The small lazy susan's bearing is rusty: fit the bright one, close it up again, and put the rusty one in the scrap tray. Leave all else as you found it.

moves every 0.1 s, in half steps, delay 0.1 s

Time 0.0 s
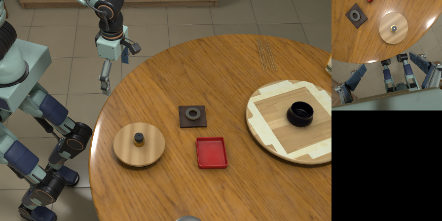C551 R462747477500600500468500405138e383641496

hold
B505500500
B518500500
B533500500
B541500500
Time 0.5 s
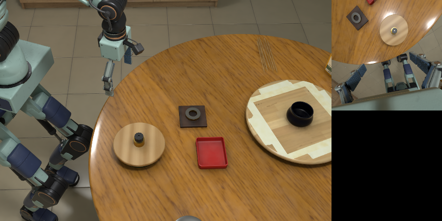C551 R468747475500600500468500405138e390641494

B536500500
B522500500
hold
hold
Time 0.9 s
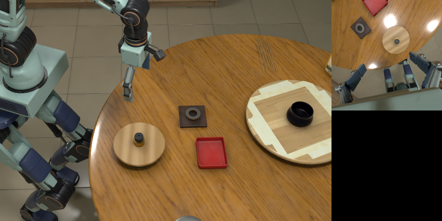C551 R479747472499600500468500405138e401641491

hold
hold
hold
hold
R500500494500518500460
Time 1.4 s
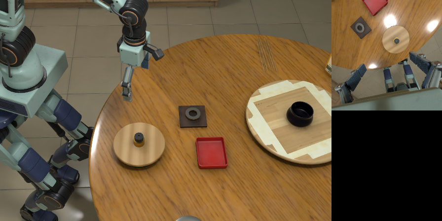C551 R478747472500600500468500405138e400641491

R501500488500540500460
R502500478501566498460
R501500471500588500460
R500500463500602500460
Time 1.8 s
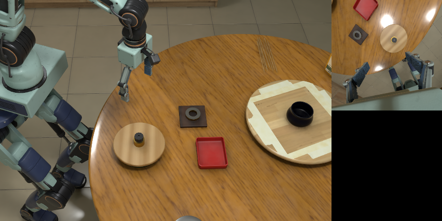C551 R478747468500600500436500423106e401641490

R501502457500606500460
R501510459500604500465
R502520463500604500500
R501534471500604500500
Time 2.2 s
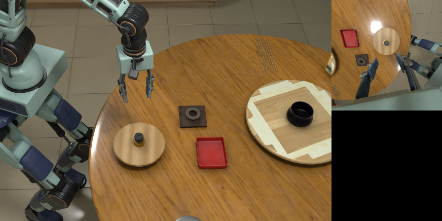C551 R479748460500600500400500492050e404642489

R502546478500604500500
R503556482500604500500
R502560486498604499500
R501560490498606499500
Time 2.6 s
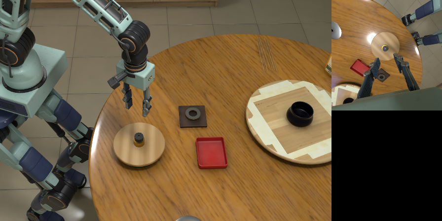C551 R479761454499600500431499572050e412645488

R502558494501604498500
R499560496501604498500
R501558498500600500500
R500550500500580500500
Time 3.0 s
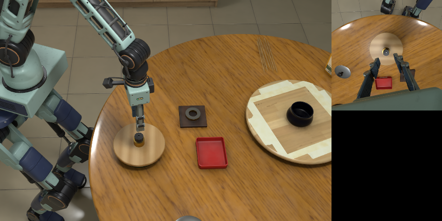C551 R479774454500600500501500600050e420648489

R500542500500556500500
R500536500500530500500
R500530500
R500520500
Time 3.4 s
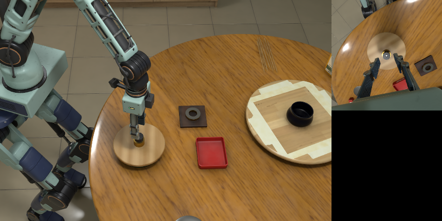C551 R479781453500600500528500596050e426651490

R500510500
hold
hold
R500500500
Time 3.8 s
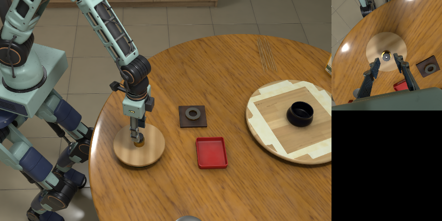C551 R479783453500600500527500596050e427652490

hold
R500502500
R501514498500502500500
R501526496500504500500
R503528497500506500500
R501522498498508499500
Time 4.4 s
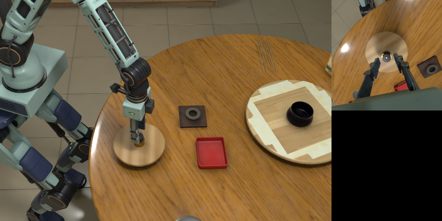C551 R479788453500600500530500595050e430654489

R500514500
R500506500501504498500
hold
hold
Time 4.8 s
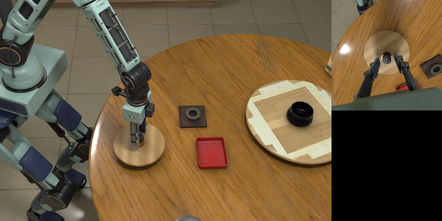C551 R479790453500600500533500594050e431654489

hold
R500500500500500500460
R500500500500500500460
R500500500500500500460
R500500500500500500460
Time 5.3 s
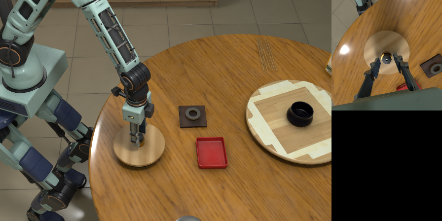C551 R479790453500600500533500594031e431654489

R500500500500500500469
hold
R500500500500482500500
R500500500499448502500
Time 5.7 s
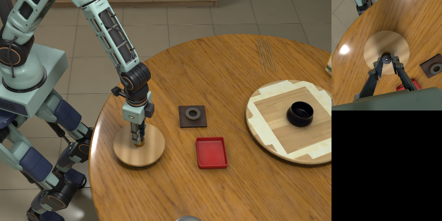C551 R479790453500600500532500595028e431654488

R501500498498418501500
R501498498498400499500
R501498498500392500500
R501498498498390499500
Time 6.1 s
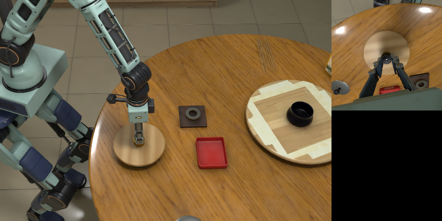C551 R479790453500600500470500595028e429654484

R501498498498390499500
R501498496500388500500
R499498496498390499500
R499498496498390499500
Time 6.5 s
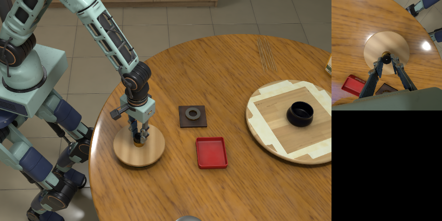C551 R479790453499600500409499542028e426653478

R502498494500390500500e485500465
R502498494498392499500
R502498494498392499500
R502498494498390499500
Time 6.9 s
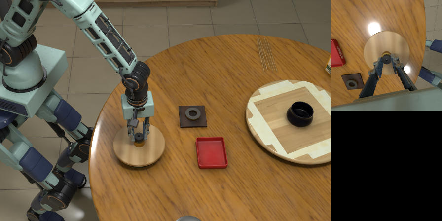C551 R479790454500600500412500452028e423653471

R502498494500390500500
R502498494498392499500
R502498494498390499500
R502500494498390499500e485506463
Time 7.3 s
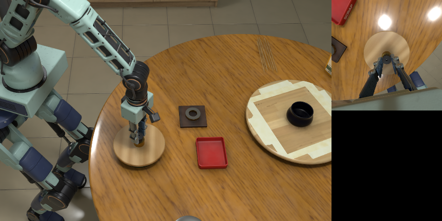C551 R479789454500600500466500406028e421654465

R502500494498390499500
R502500494498392499500
R502500494498390499500
R502500494498390499500
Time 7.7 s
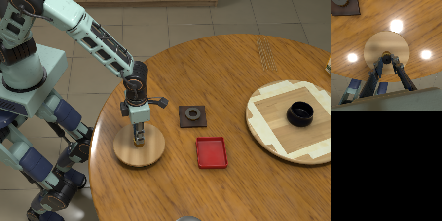C551 R479789454500600500546500411028e418656458

R502500494498388499500
R502500494498388501500
R500500494498390501500
R500500494498390499500e482520460
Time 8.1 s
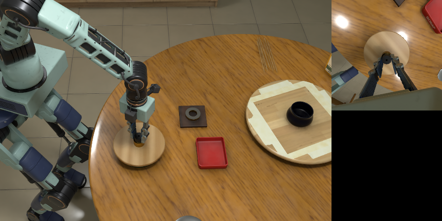C551 R479789454500600500599500485028e415659450

R500500494498390499500
R500500494498392499500
R500500494498390501500
R498500493498390501500
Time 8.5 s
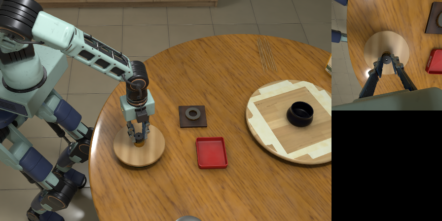C551 R479789454500600500578500563028e412664442

R498500493500402500500
R498500493498416501500e488526466
R498500493498442501500
R498500493499466502500
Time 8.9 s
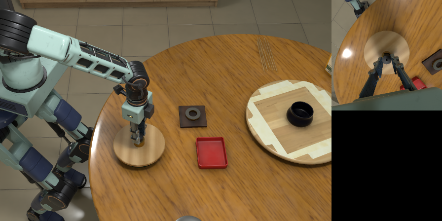C551 R479789454500600501527499596028e409669435

R498500493498482501500
hold
hold
R498500493498502499514
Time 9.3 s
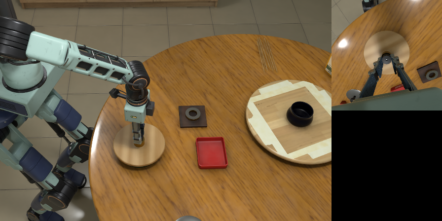C551 R479789454500600501518499598028e409669434

hold
R498500493
hold
R499502502499506502500
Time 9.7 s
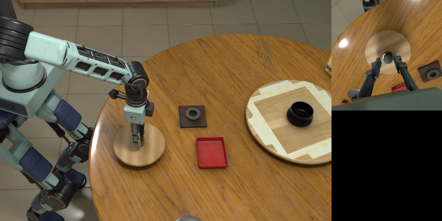C551 R479789453501600500519500598042e409669434

R499502502499534502500
R499500502500568500500
R501498502501592498500
R501498502501604498500
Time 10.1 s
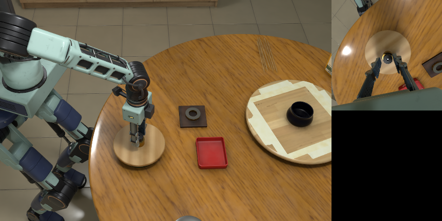C551 R479789453500600500560500580042e411665439

R501500502501608498500
R499500502500610500500
R499498502500610500500
R502498501501610498500
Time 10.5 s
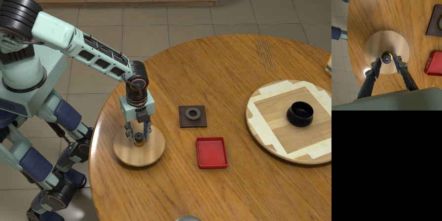C551 R479789453500600500598500521042e414660448

R501500502501610498500
R499500502500608500500
R500498500500608500500
R500498500500610500500e511490528
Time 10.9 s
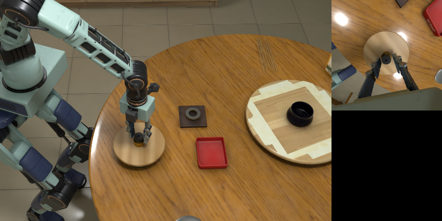C551 R479789454500600500582500442042e417656457

R502500501501610498500
R500502500501610498500
R500500500500610500500
R500498500500610500500
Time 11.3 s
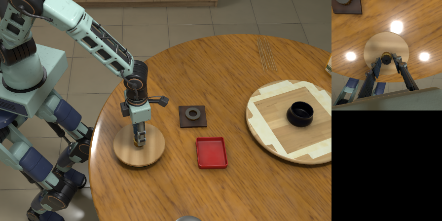C551 R479789453500600500512500401042e420655463

R500500500501608498500
R500500500501608498500
R500500500502608501500
R500500500502608501500
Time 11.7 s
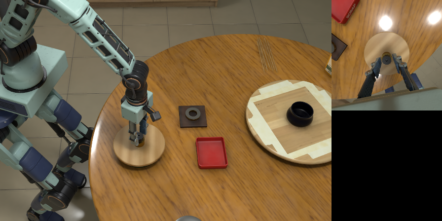C551 R479789453500600500435500424042e422653470

R500500500500610500500
R500500500500610500500
R500500500500608500500
R500500500500610500500
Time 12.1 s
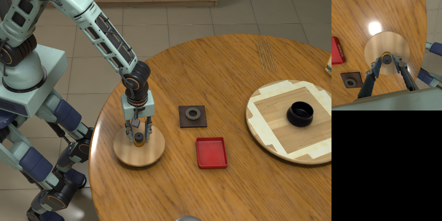C551 R479789453500600500400500507042e425653476

R500500500500610500500e508500523
R500500500501608498500
R498500499500610500500
R499500502500610500500
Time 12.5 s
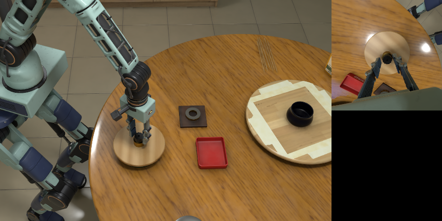C551 R479789453500600500438500578042e427653481

R502500501500610500500
R500500500500606500500
R500500500500598500500
R500502500500582500500
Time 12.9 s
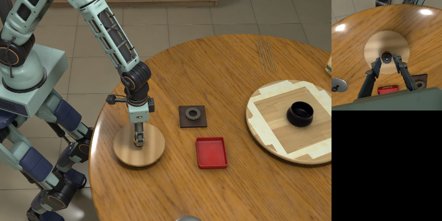C551 R479789453500600500513500599042e430654488

R500500500500548500500
R500500500
hold
R500500500500498500460
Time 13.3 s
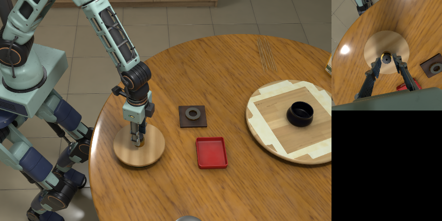C551 R479789453500600500534500594042e431655490

R500500500500500500460
R500500500500500500460
hold
hold
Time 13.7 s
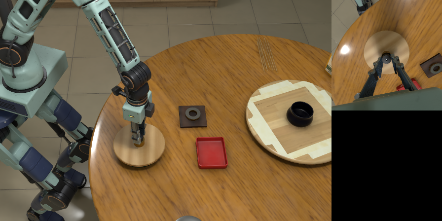C551 R479789453500600500533500594029e431655490

hold
R500500500500494500500
R500500500500466500500
R500500500500432500500
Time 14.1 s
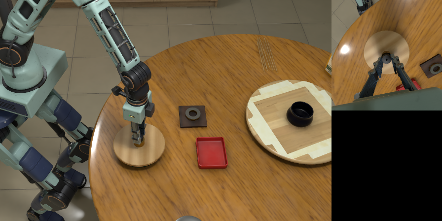C551 R479789453500600500529500596028e431654489

R498500499500408500500e487494470
R498500499500396500500
R499500498500394500500
R499500498498392499500
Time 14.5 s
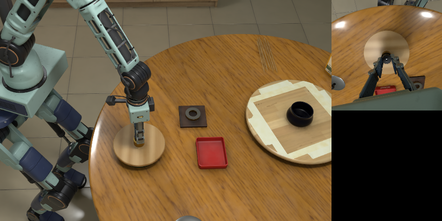C551 R479789453500600500460500592028e428653483

R499500498498390499500
R501500498498388499500
R501500496498390499500e486500469
R501500496498390499500
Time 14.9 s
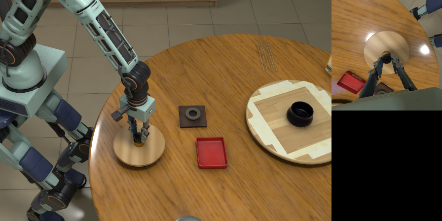C551 R479789454500600500403500523028e425653477

R501500496498390499500
R501500496498390499500
R503500497498390499500
R503500497498390499500
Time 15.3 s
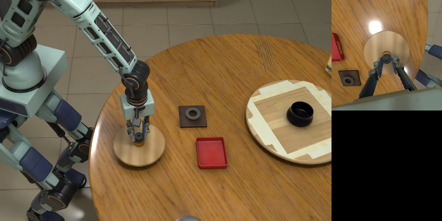C551 R479789454500600500418500443028e423653471

R503500497498392499500
R503500497498390499500e487506465
R505500497498390499500
R505500497498390499500
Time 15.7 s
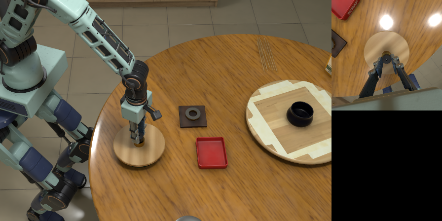C551 R479789454500600500486500401028e420654464

R504500499498390499500
R504500499498390499500
R504500499498390499500
R504498501498390499500
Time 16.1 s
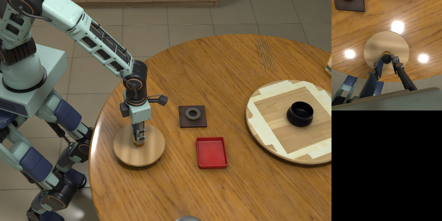C551 R479789453500600500556500417028e417656457

R504498501498390499500e485514463
R504498501500392500500
R504498501500390500500
R501496502500390500500
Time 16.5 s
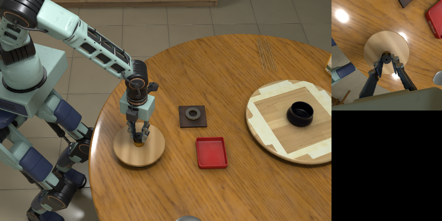C551 R479789453500600500600500495028e414659449

R501496502500390500500
R501496502500390500500
R501494502499390502500
R499494502499392502500e485528457
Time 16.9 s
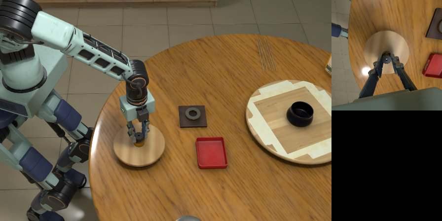C551 R479789454500600500571500570029e411664442

R499494502499408502500
R499496502501430502500
R500496500499454502500
R500496500500476500500
